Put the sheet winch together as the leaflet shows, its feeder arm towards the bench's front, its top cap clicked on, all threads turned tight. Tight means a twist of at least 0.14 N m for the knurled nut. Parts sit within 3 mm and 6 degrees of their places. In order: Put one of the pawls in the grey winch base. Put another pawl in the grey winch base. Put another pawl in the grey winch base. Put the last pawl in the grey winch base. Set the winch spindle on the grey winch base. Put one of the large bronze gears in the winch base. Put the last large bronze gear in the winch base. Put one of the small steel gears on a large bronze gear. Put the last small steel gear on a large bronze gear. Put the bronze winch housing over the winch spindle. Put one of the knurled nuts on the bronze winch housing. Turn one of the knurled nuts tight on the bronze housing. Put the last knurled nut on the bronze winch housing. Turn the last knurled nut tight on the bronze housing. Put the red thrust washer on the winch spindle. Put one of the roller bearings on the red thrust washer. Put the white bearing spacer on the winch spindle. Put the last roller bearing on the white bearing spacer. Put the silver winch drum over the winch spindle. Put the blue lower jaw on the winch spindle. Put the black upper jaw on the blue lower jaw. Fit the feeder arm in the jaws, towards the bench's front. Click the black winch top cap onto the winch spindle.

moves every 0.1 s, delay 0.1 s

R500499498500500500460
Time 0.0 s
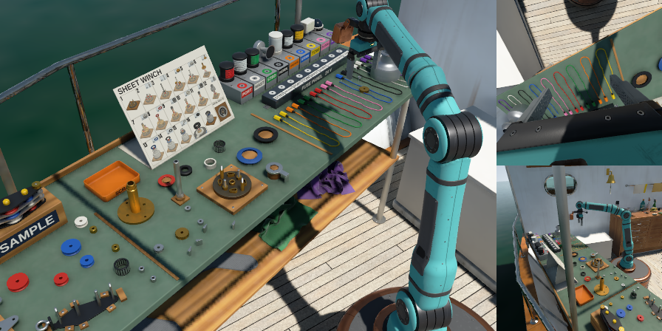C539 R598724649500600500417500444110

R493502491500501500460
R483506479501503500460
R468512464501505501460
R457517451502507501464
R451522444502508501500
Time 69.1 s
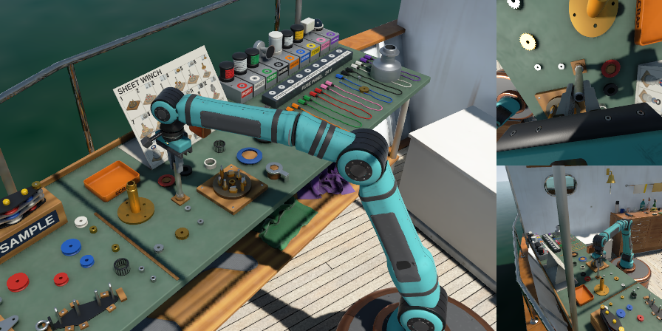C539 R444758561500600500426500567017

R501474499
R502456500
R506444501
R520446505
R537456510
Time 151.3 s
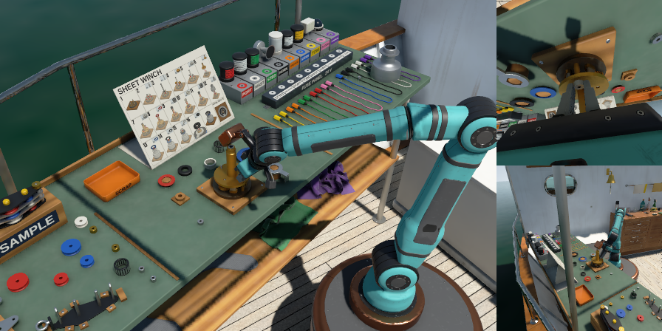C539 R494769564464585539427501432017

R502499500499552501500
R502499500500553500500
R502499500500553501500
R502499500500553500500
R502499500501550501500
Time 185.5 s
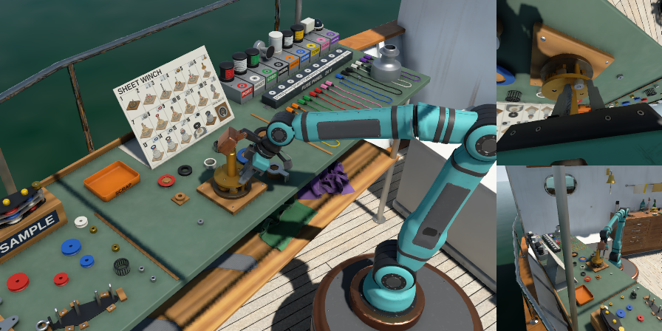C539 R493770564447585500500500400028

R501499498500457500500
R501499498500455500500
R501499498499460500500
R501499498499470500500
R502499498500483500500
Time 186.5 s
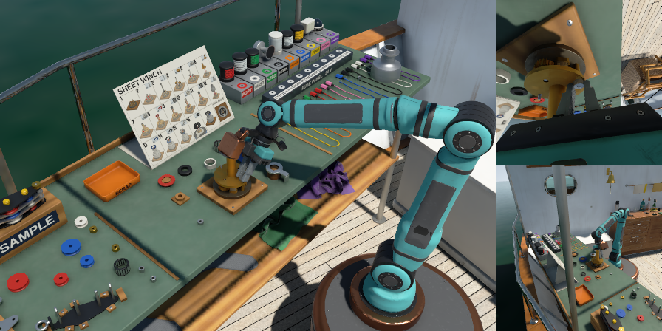C539 R493770563455585471554500416018

R500500501500544500500
R501500501500542500500
R501500501500539500500
R501499501500537500500
R501500501500536500500
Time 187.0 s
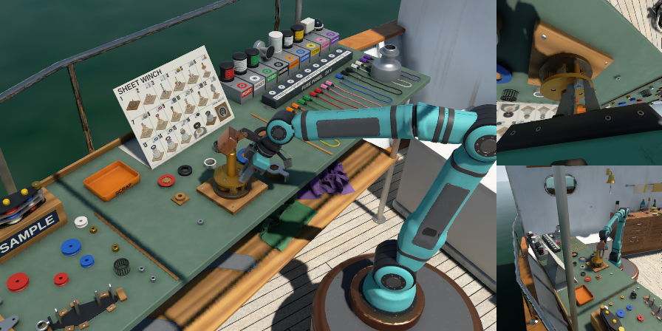C539 R493770564447585500499500400017

R501500501500537500500
R501500501500538500500
R501500501500539500500
R502500501500541500500
R502500501500544500500
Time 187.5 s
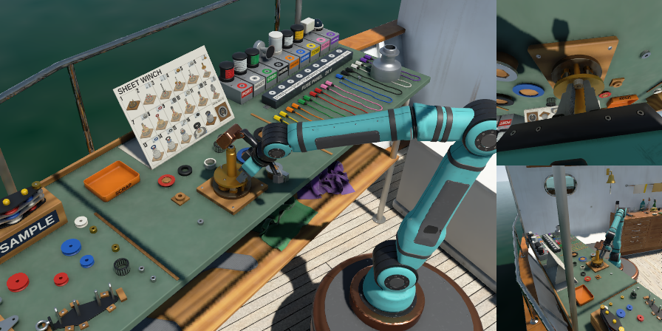C539 R493770565458585532440500420017

R502500501500547500500
R503500501501550500500
R503500501501552500500
R503500501501553500500
R503500501500554500500
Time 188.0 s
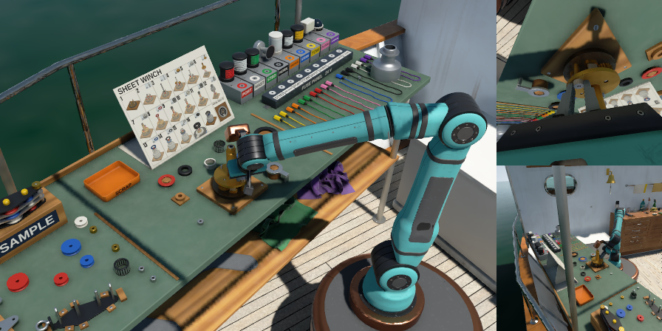C539 R494770565490585552402500481017

R503500500500554500500
R503500500500549500500
R503500500501540500500
R502499500501528500500
hold
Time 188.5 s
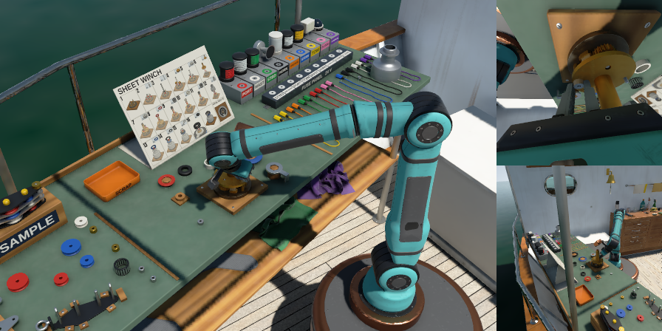C539 R495770565527585545414500552018

R502499500500506500500
hold
hold
R501499500500491500510
R501500500500481500500
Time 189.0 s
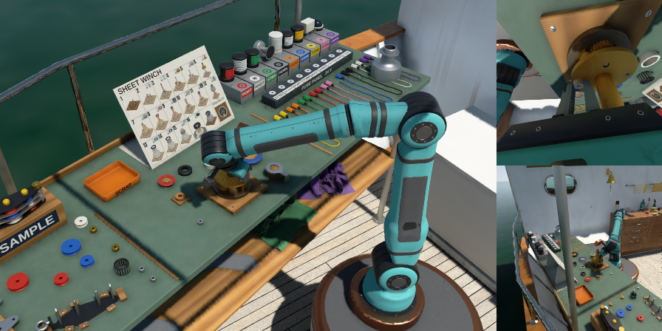C539 R495770565531585543419500559019

R501499500500466500500
R500499500500456500500
R500498500500449500500
R499498500500447501500
R499498500500446501500
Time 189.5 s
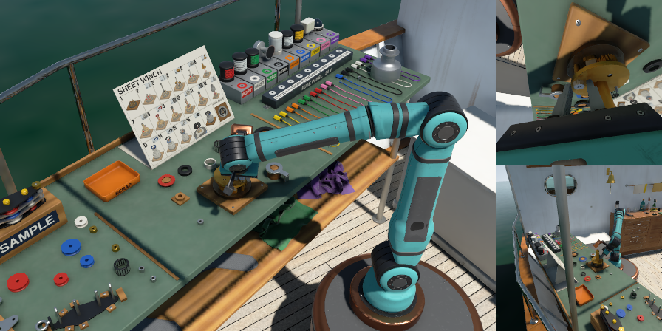C539 R494770565504585553400501505028

R499498499500447501500
R499498499500448501500
R499498498500450501500
R500498499500453501500
R500498498499457501500
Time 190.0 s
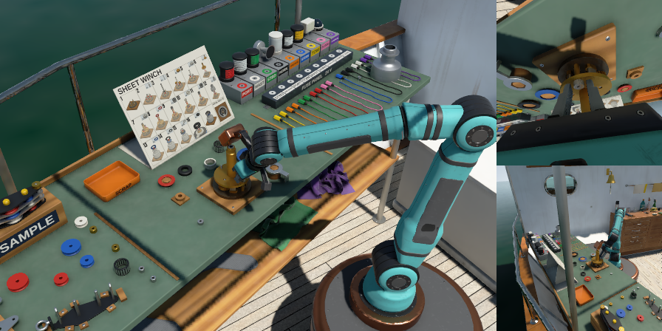C539 R493770565466585540426501433028

R500498499499460501500
R500498498499461501500
R500499498500462501500
R500498498500463501500
R500499498500463501500
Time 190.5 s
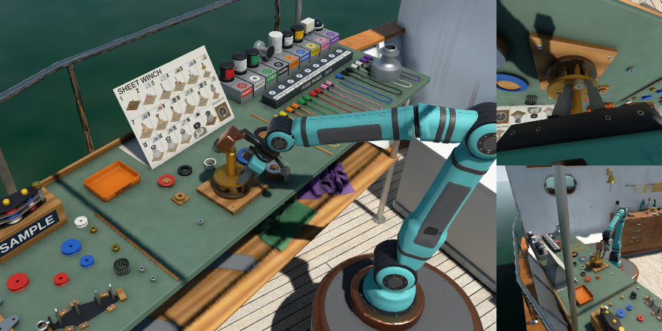C539 R493770564450585515473500404028

R500498498499462501500
R501499498499460500500
R501499498500457500500
R501499498500456500500
R501499498500461500500
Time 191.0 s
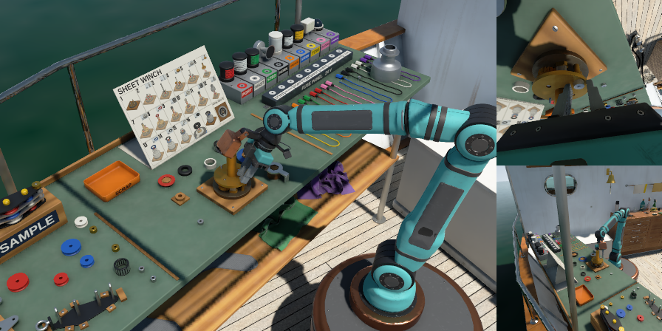C539 R493770564451585480538500407028

R501499498499470500500
R502500498500482500500
R502499499500495500472
R502499500500509500500
R501499500500521500500
